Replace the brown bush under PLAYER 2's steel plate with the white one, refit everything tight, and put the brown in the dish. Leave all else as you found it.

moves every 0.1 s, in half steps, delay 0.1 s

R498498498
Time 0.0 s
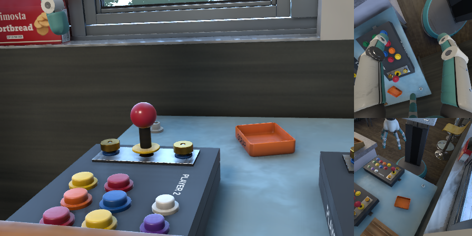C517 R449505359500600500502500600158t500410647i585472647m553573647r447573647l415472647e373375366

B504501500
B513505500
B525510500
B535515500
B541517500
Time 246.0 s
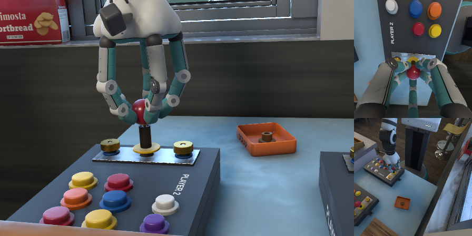C517 R488535374500600500462500592027t500479646i521493646m513518646r487518646l480494646e424392376

R498504498500586500500
R498502500500566500500
R498502500500544500500
R498504500500522500500
R498502500500508500500
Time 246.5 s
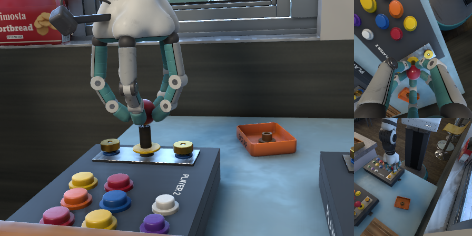C517 R488535374500600500520500598027t500479646i521493646m513518646r487518646l480494646e424392376

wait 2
Rt500505498i493502497m495494497r505494497l505502498
R500502502t500501500i499500500m500499500r500499500l501500500
R502500502t500499500i501500500m500501500r500501500l499500500
R502500502m500501500r500501500
R504498504t500500499i500500499r499501499l499500499
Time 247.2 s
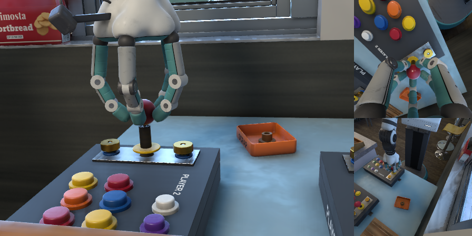C517 R488535374500600500521500598030t500477647i523492647m515519647r487518646l479493646e424392376

R507496508t500499500i500500499m500501500r499501500l498500500
R515496513t500496499i504500499m502505499r497504500l495499500
R522494518t500492499i507500499m505507500r495507501l492497501
R528494524t500489498i510501498m506509500r493509500l489496500
R524496528t500488498i510502497m507509500r493510500l488496500
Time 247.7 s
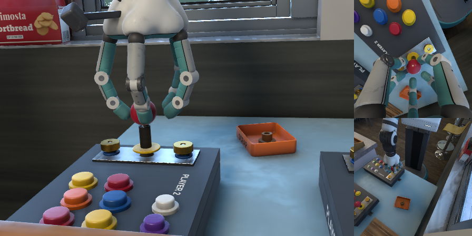C517 R491534376499600500521500598045t500467647i534486648m517524646r483523646l473491646e425394377

R498496522t500487498i509501497m507510500r493510500l488496500
R467498517t500489499i509499498m506508500r494508500l490497500
R454498522t500493500i503498501
R459498533t500500501i499499502l497499500
R476498546t500505500
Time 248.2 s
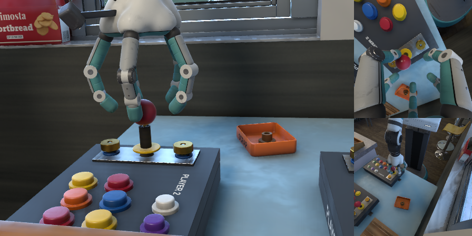C517 R488534383500600500521500598078t500446646i545487645m526535646r474535646l458486646e424392380

R496498550t500508500
R522500528t500511500
R542500501t500509500
R544498476t500505500
R535498461t500500501
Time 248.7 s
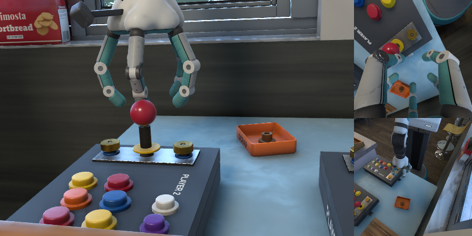C517 R490534390500600499522501598071t500458646i543487647m526536646r474536646l458486646e425393384

R518498448t500496502
R500498446t500491502
R473500468t500490502
R456500495t500491501
R451498520t500495501
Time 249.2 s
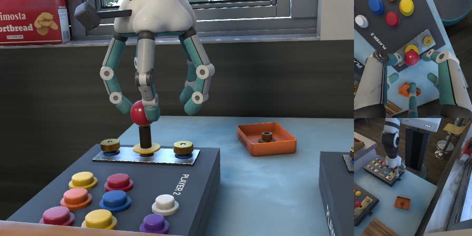C517 R492534380500600500521500598074t500454647i543487647m526536646r474536646l458486646e426394379

R461500535
R478500548t500505500
R496500550t500508499
R522500528t500510499
R542500501t500508499
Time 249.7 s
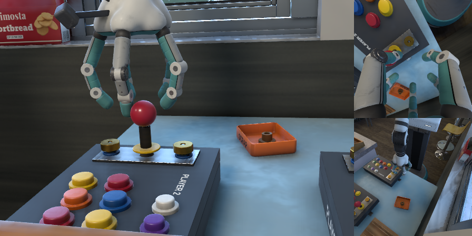C517 R486534390500600499521501598075t500452647i543487647m526536646r474536646l458486646e423391384

R544498476t500502500
R535498461
R518498450t500494501
R498498446t500490502
R471498466t500489502
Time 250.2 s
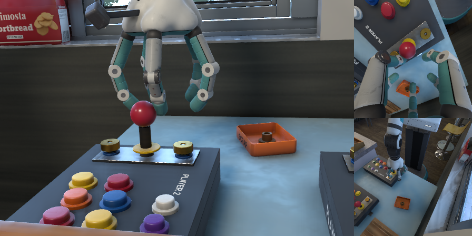C517 R495534383500600500521500598069t500461646i543487647m526536646r474536646l458486646e427395381

R456498495t500492501
R456498522t500498500
R463500535
R478500546t500507499
R498500550t500510499
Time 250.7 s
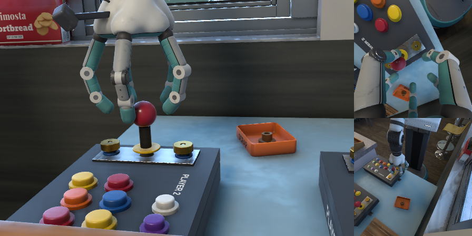C517 R486534385500600500521500598079t500447647i543487647m526536646r474536646l458486646e423392381

R522498530t500510499
R540498501t500507499
R542498475t500501500
R535498461
R518498450t500493501
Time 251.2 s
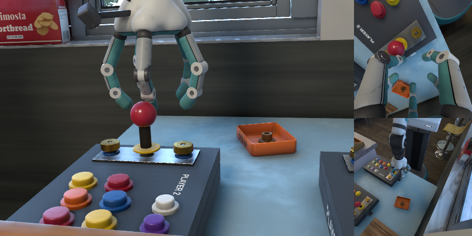C517 R493534388500600500521500598068t500463645i543487647m526536646r474536646l458486646e426394383

R498500446t500489502
R471500468t500489502
R456498495t500492502
R456498522t500499500
R463500535t500503500
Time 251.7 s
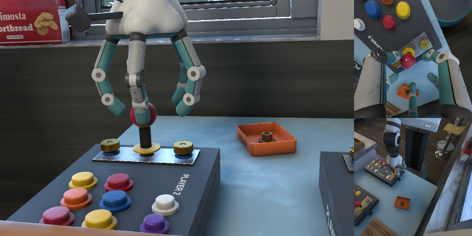C517 R490534381500600500521500598077t500449648i543487647m526536646r474536646l458486646e425393379

R478500546t500508499
R494498551t500510499
R503498534t500511499
Rt500506499
Rt500501500
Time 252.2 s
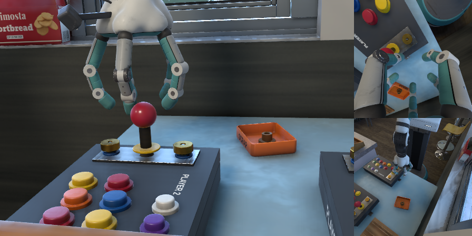C517 R486535391500600499521501598072t500457647i543487647m526536646r474536646l458486646e423392384

Rt500498500
hold
hold
R520500494
R539500487
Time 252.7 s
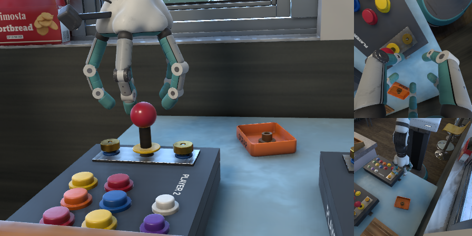C517 R486535391500600500521500598073t500456647i543487647m526536646r474536646l458486646e423392384

R542500475
R537500465t500496501
R532500473t500492502
R525500484t500490502
R508498477t500494501
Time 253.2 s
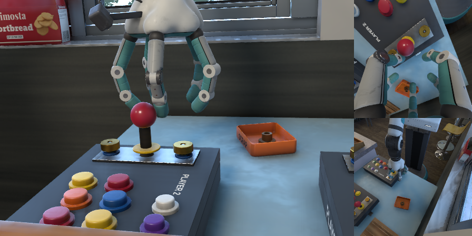C517 R496535386500600500521500598071t500458646i543487647m526536646r474536646l458486646e428396382

R489498461500494498500t500499500
R472498456500460498500t500502500
R461500461500424500500
R459500467500410500500
R464502471500416500500i498496500
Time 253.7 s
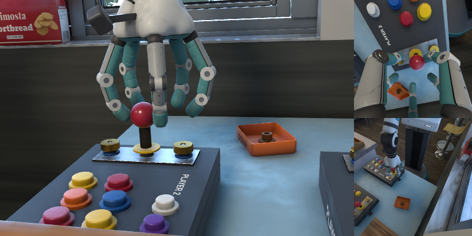C517 R492535377500600500485500599073t500455647i543488647m526536646r474536646l458486646e426395378

R474500482500444500500i499499500
R489498493500476500500
hold
hold
Rt500503500i498501500m499498500r501499500l502501500
Rt500507500i494502500m497496500r503496500l505502500
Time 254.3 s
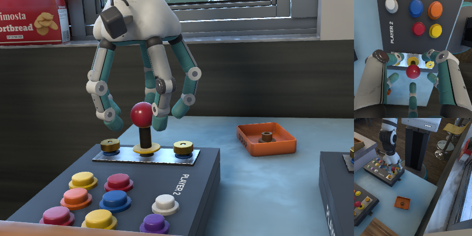C517 R488535374500600500453500588073t500455647i542486647m526536646r474536646l458486646e425393376

Rt500509500i491503500m495493500r505493500l508503500
Rt500510500i490503500m494491500r507491500l510503500
Rt500511500i489504500m493491500r507491500l511503500
Rt500511500i489504500m493491500r507491500l511503500
Rt500511500i489504500m493491500r507491500l511504500
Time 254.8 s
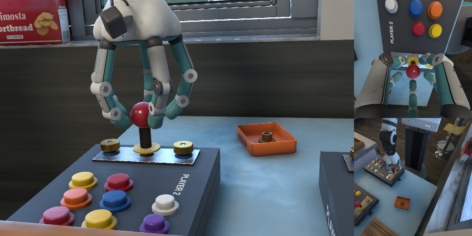C517 R488535374500600500453500588049t500468647i531490647m520527647r480527646l469490646e425393376

Rt500506500m493491500r507491500l510504500
Rt500506500i494502500m497496500r503496500l505502500
Rt500503499i497501499m499498499r502497499
Rt500513493i483505490m490486491r509487491l516505491
R498500498t500521487i472509481m483476482r516477482l527508482
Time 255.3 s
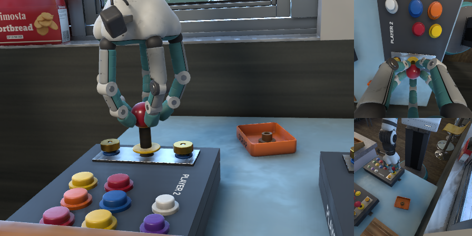C517 R488535374500600500453500588029t500478648i522493648m514519647r487518647l478493647e424393376

R498498498500504500500t500524485i468510477m481473477r519474478l532510477
R498498498500518500500t500525484i467511476m480471476r520473477l533510476
R498496498500538500500i467511475m480471475r520473476l533510475
R498496498500562500500
R498496498500578500500
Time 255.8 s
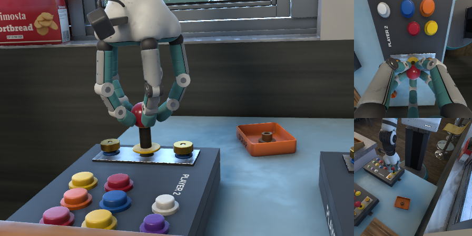C517 R488536374500600500472500596026t500480646i520493646m512518646r488517646l480494646e425393376

R498496498500584500500
R498496498500586500500
R498496498500588500500
R498496500500588500500
R498496500500586500500
